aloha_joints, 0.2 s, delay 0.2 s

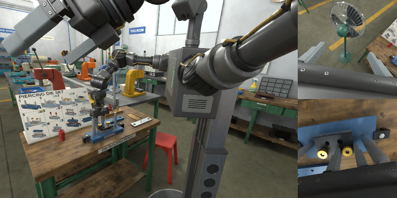R joints 96 10 -131 87 -50 8 -155, 546 -144 78, 0 0 -100, 61 79 0, 32. L joints 28 116 13 141 -65 3 -38, 409 450 530, 80 4 -60, -6 -99 -15, 110. Torso joints 803. Base. Camera 237 702 536, -1 -96 -29, -100 -1 6
[0.489, 2.019, 0.232, 2.466, -1.143, 0.050, -0.669, 1.00, 1.673, 0.179, -2.287, 1.515, -0.879, 0.134, -2.703, 0.29, 0.803, 0.000, 0.000, 0.000]

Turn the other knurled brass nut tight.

[0.490, 2.018, 0.232, 2.466, -1.143, 0.050, -0.670, 1.00, 1.672, 0.178, -2.287, 1.514, -0.879, 0.134, -2.700, 0.11, 0.803, 0.000, 0.000, 0.000]
